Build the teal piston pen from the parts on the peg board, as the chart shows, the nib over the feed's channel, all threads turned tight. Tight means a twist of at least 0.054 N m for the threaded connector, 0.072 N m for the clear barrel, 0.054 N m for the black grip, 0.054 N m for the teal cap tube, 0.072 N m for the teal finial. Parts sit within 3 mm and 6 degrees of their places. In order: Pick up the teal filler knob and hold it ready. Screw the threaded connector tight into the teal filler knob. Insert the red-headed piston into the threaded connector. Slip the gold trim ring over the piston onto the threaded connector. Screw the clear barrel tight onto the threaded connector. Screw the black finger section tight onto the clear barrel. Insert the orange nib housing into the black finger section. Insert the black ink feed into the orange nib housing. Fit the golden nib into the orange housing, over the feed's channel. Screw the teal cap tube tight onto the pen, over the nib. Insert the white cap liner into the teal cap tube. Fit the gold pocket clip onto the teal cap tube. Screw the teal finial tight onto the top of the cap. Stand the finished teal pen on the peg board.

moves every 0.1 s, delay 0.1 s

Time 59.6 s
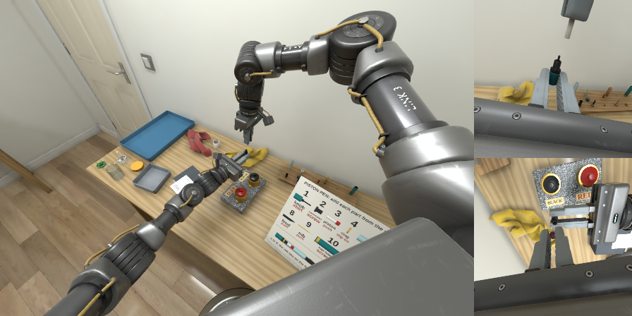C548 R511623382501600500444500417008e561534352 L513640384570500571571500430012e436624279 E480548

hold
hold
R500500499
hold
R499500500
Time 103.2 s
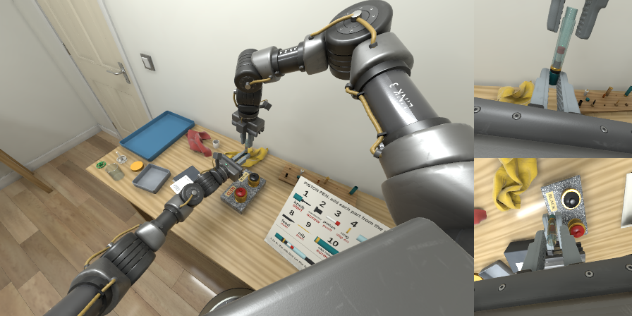C548 R511625382500600501583500444022e558529351 L513640384570500571571500430012e435624279 E480548

R500500500500444500500
R500500500500443500500e500500500
R500499500500444499500
R500500499500444499500e501504501
R500500499500442500500
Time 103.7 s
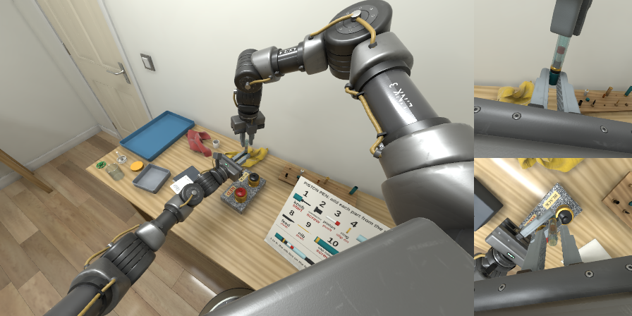C548 R511625382500600501585499552022e558530351 L513640384570500571571500430012e435624279 E480548

R500500500500443500500e501500500
R500499501500444500500e499499500
R500500500500444499500e500501500
R500500499500443499500
R500500499500443500500e500500500
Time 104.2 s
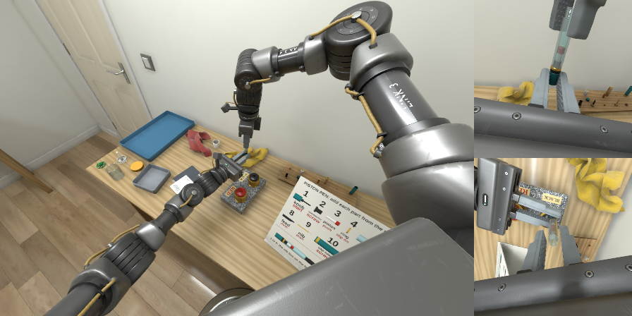C548 R511625382500600501497499600022e558529351 L513640384570500571571500430012e435624279 E480548

R500499500500444500500e502503501
R500500500500447500500
R500500500500466500500
Re501500500
R499499499500498500500
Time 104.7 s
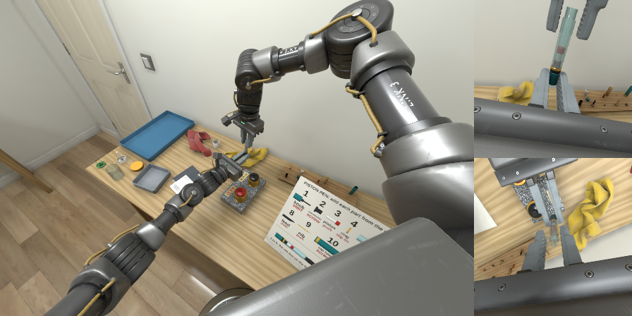C548 R511625382500600501432499573022e559529351 L513640384570500571571500430012e435624279 E480548

R500500500500500500478
hold
hold
hold
hold
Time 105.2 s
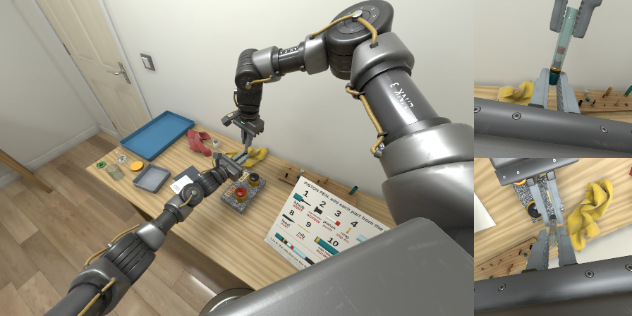C548 R511625382500600501432499573013e559529351 L513640384570500571571501430012e435624279 E480548

hold
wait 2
R500500499500523500500
R500500499500547500500
R500500500500557500500
R500500500500556501500
